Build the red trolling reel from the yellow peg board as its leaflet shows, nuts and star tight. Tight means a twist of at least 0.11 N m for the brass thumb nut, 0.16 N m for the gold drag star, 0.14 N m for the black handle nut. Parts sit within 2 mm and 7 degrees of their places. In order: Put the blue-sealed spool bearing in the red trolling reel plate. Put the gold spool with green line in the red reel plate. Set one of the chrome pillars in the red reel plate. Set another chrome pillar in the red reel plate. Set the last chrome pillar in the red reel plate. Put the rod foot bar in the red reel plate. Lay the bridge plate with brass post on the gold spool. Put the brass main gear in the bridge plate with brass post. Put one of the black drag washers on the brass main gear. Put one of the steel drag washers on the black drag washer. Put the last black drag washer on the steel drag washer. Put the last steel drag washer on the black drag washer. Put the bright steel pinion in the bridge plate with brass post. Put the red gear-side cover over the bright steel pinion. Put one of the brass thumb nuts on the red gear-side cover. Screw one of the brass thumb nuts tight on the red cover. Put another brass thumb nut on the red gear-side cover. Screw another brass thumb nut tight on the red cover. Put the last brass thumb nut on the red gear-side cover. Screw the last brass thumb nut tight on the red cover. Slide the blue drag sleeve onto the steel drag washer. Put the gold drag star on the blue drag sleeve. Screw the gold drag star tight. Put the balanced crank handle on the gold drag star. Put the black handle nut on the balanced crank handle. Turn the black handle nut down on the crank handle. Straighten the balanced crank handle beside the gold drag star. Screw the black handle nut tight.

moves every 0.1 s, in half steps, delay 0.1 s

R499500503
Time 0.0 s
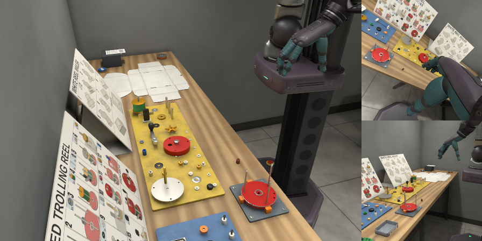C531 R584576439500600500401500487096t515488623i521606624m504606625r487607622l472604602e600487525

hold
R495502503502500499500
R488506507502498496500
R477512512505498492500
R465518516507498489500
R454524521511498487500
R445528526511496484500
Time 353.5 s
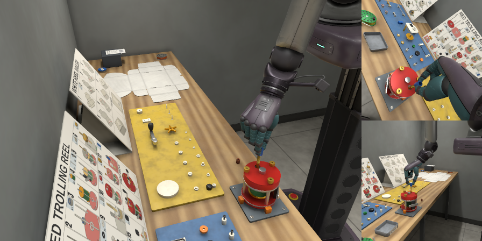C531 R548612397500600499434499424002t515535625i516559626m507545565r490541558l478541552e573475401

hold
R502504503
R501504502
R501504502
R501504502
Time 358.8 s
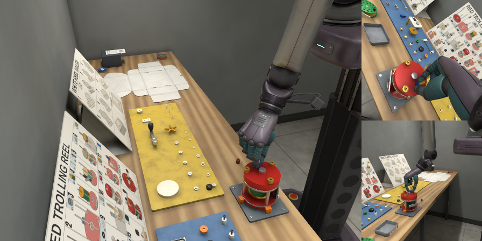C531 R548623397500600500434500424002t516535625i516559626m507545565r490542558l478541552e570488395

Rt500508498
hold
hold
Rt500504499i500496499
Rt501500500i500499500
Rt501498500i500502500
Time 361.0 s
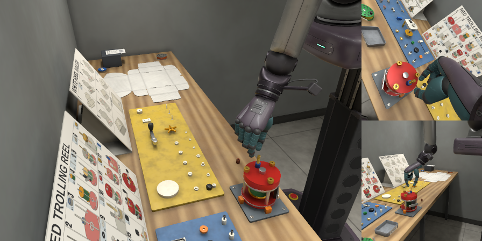C531 R544615402499600500434500424009t515529624i515564626m506543574r490540566l478540560e569480401

R423514605e413530557
R420518608e412534564
R421520610e416536566
R420520608500498500500e423536570
R420520608e428538571
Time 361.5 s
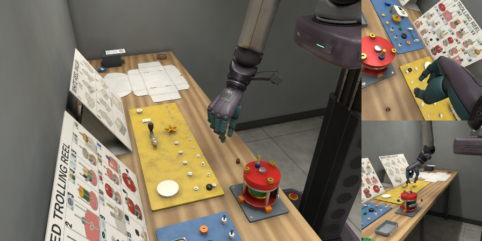C531 R528618422500600500435500424009t515529624i515564626m506543574r490540566l478540560e552484413

R420520608e435538571
R421520610e439540574
R422520607e445544575
R420520608500498500500e449542575
R420520608e454548572
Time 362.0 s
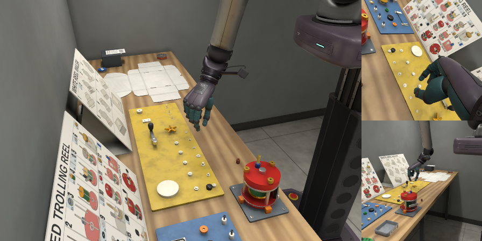C531 R511622444500600500436500423009t515529624i515564626m506543574r490540566l478540560e539492428

R420520608
R420520608
R422520607
R423524605
R433536591
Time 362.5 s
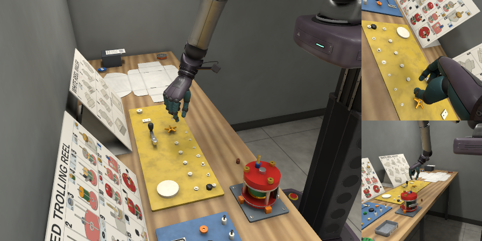C531 R494627466500600500437500423009t515529624i515564626m506543574r490540566l478540560e530502443

R448550573
R468554545
R486548523
R495532508
hold
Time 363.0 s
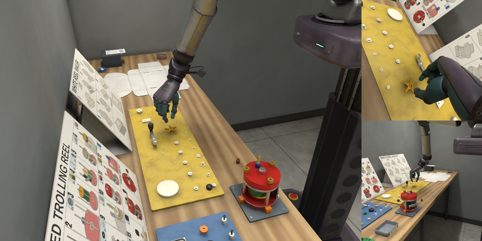C531 R486636478500600500437500423009t515529624i515564626m506543574r490540566l478540560e526514455

R501504502500498500500
hold
hold
hold
R502498499t500493501i500507500
hold
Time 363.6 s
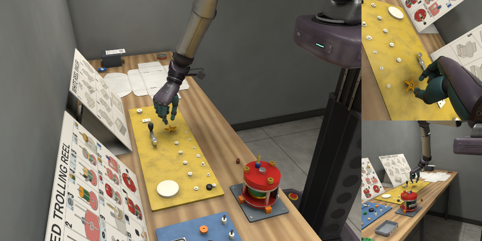C531 R485638478500600500437500422009t515529624i515564626m506543574r490540566l478540560e526516456

Rt500494500
hold
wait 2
R503508501
R503522501
R502534499
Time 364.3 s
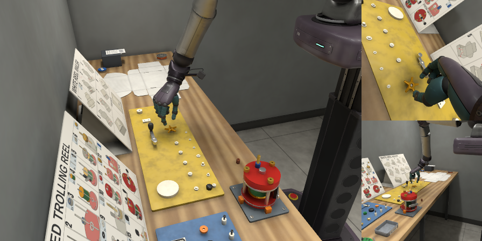C531 R485638478500600500437500422020t515522624i515571626m506543574r490540566l478540560e526516455

R502538499
R502534499
R502526499
R500518500
hold
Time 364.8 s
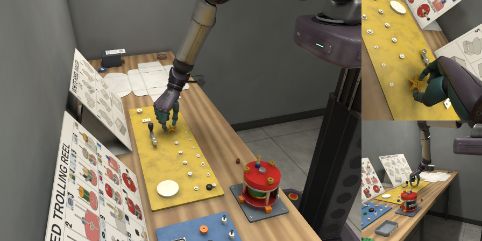C531 R485645478501600500437500422020t515522624i515571626m506543574r490540566l478540560e525522457

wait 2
R503498501
hold
Rt500505500i500494500
hold
Rt500505500i500493500
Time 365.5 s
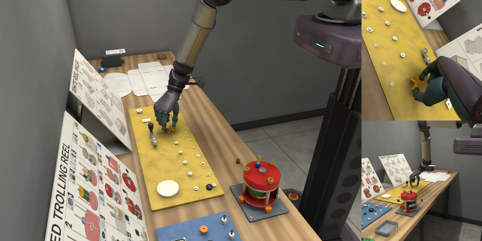C531 R485646478500600500437500422016t515524624i515568626m506543574r490540566l478540560e525523457

Rt500504500i500493500
Rt500504500i501493500
Rt500504500i501493499
Rt500501500i501495499
Rt500505498i501492497m500500499r500500499l501500499
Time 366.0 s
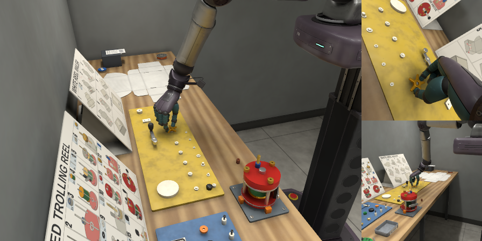C531 R485646478500600500437500422009t515529625i516562626m506543574r490540566l478540560e525523457

Rt501510497i502488496m500500497r500500497l501500497
Rt501512497i502487496
Rm500500497r500500497l501500497
Rt501508498i501491497m500500497r500500497l501500498
Rt500504499i500494498m500500497l500500498
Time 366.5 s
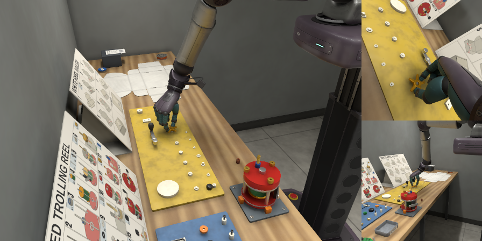C531 R485646478500600500437500422007t515530624i516560626m506543570r490540562l479540556e525523457

Rm500500497r500501497l500500498
Rm500500497r500501498l500501498
Rt501506499r500501499l500501499
hold
R503494501
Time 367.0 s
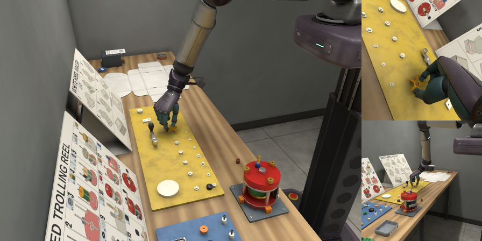C531 R485646478500600500437500422009t515529624i515560626m506544566r490541559l479541553e525523457

R503484501
R502468499
R504452495e502466480
R515438482
R534428459500502500500
